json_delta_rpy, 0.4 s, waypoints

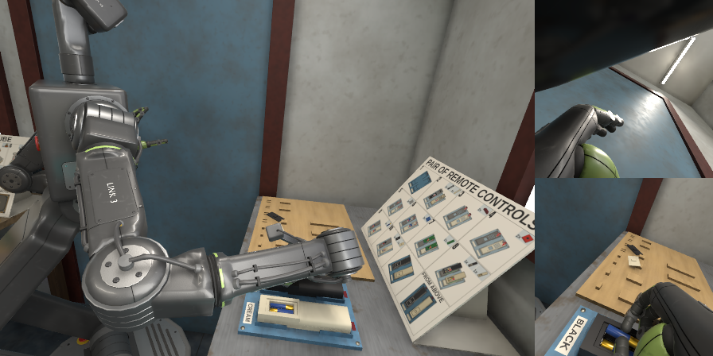R 327 -447 30, -16 32 -93, 65 75 15, 0, tips 18 34 106, 19 55 108, 6 44 66, -10 41 59, -22 41 53. L 217 147 264, 84 -24 49, 44 -24 -86, 96, tips 15 12 123, 21 -106 124, 4 -106 125, -13 -107 122, -28 -104 102. Base. Camera -17 -821 435, 56 76 -33, 81 -57 8

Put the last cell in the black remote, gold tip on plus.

{"right": {"position": {"x": -0.2, "y": 0.2, "z": -0.8}, "rotation": {"roll": 0.1, "pitch": 0.0, "yaw": 0.0}, "grip": 0.07, "thumb": {"thumb_x": 0.1, "thumb_y": -5.1, "thumb_z": 0.0}, "index": {"index_x": -0.1, "index_y": 5.3, "index_z": -0.7}, "middle": {"middle_x": -0.1, "middle_y": 0.0, "middle_z": 0.6}, "ring": {"ring_x": -0.1, "ring_y": 0.1, "ring_z": 0.0}, "little": {"little_x": 0.2, "little_y": 0.0, "little_z": -0.2}}, "left": {"position": {"x": 0.1, "y": -0.1, "z": 0.0}, "thumb": {"thumb_x": 0.0, "thumb_y": -0.1, "thumb_z": 0.0}, "index": {"index_x": 0.0, "index_y": 0.1, "index_z": 0.0}, "middle": {"middle_x": 0.0, "middle_y": 0.1, "middle_z": 0.0}, "ring": {"ring_x": 0.0, "ring_y": -0.1, "ring_z": 0.0}}}
